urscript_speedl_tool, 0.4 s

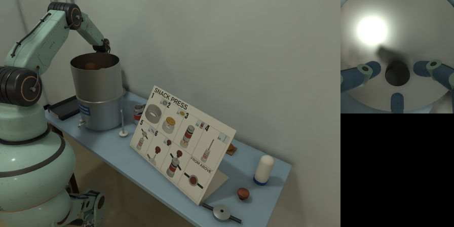R -366 666 1278, 1 100 1, 78 -1 63, 47, tips 0 -32 146, 27 16 146, -27 16 146. Base. Camera 727, 2 56 83, 100 -4 0

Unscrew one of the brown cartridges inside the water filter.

speedl(in_tool([0.001, -0.039, -0.206, 0.00, 0.00, 0.84]), a=5)
rq_move(167)
set_thumb([0.000, 0.000, 0.000])
set_index([0.000, 0.000, 0.000])
set_middle([0.000, 0.000, 0.000])
set_base([0.000, 0.000, 0.000])
